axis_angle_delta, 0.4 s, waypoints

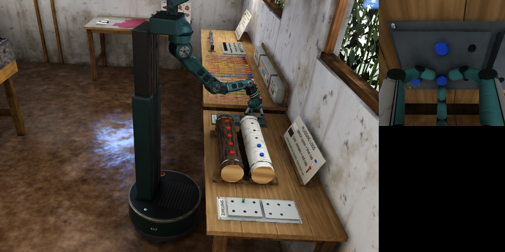R 535 284 12, 0 0 -100, -95 32 0, 31, tips 0 -24 136, 20 12 136, -21 12 136. Base. Camera 475 -1667 1063, -16 84 -51, 98 22 5

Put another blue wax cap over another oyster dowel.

position: 0.0 0.0 -0.1; rotation: -0.16 0.01 -0.99 0.1; gripper: 2.3; thumb: 0.0 0.3 0.0; index: -0.4 -0.2 0.0; middle: 0.4 -0.2 0.0
base: 0.0 0.0 0.0
